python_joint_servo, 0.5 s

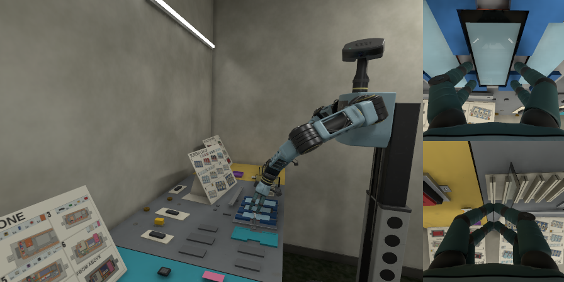R joints 70 81 -117 123 14 -40 -5, 414 -320 112, 56 3 -83, 0 100 3, 0, tips 19 -6 130, 19 7 131, -19 7 130, -19 -5 130. L joints 67 30 -112 88 44 -52 -7, 490 127 32, 34 0 -94, 0 100 0, 67, tips 19 41 131, 19 -42 131, -19 -40 131, -19 40 131. Torso joints 832. Base. Camera 372 1243 521, 30 -94 -15, -95 -31 2
right.servo_j([1.224, 1.417, -2.049, 2.149, 0.244, -0.691, -0.093])
right.gripper.move(0.000)
right.move_thumb(0.019, -0.006, 0.130)
right.move_index(0.019, 0.007, 0.131)
right.move_middle(-0.019, 0.007, 0.130)
right.move_ring(-0.019, -0.005, 0.130)
left.servo_j([1.167, 0.522, -1.955, 1.533, 0.761, -0.916, -0.129])
left.gripper.move(0.067)
left.move_thumb(0.019, 0.041, 0.131)
left.move_index(0.019, -0.042, 0.131)
left.move_middle(-0.019, -0.040, 0.131)
left.move_ring(-0.019, 0.040, 0.131)
torso.move(0.832)
base.move(0.000, 0.000, 0.000)

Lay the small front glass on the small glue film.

right.servo_j([1.280, 1.500, -2.015, 2.238, 0.367, -0.729, -0.222])
right.move_thumb(0.019, -0.002, 0.128)
right.move_index(0.019, 0.000, 0.127)
right.move_middle(-0.019, 0.002, 0.128)
right.move_ring(-0.019, 0.001, 0.127)
left.servo_j([1.167, 0.521, -1.955, 1.532, 0.761, -0.916, -0.130])
left.move_thumb(0.019, 0.042, 0.131)
left.move_index(0.019, -0.041, 0.131)
left.move_middle(-0.019, -0.042, 0.131)
left.move_ring(-0.019, 0.041, 0.131)
